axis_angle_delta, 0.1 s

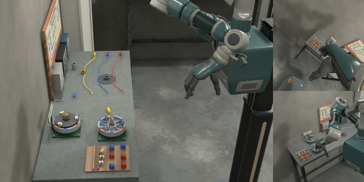R 250 189 283, 0 0 -100, 100 0 0, 92, tips 15 -12 123, 19 106 124, 4 84 123, -13 90 122, -28 98 105. Base. Camera 693 1285 1063, -15 -82 -55, -98 18 1

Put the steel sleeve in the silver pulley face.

position: 0.0 0.0 0.0; rotation: -0.47 -0.88 0.01 0.1; gripper: 7.1; index: -0.3 0.0 0.0; middle: 0.2 -4.1 -4.4; ring: 0.3 -5.1 -5.3; little: 0.7 -6.1 -3.2
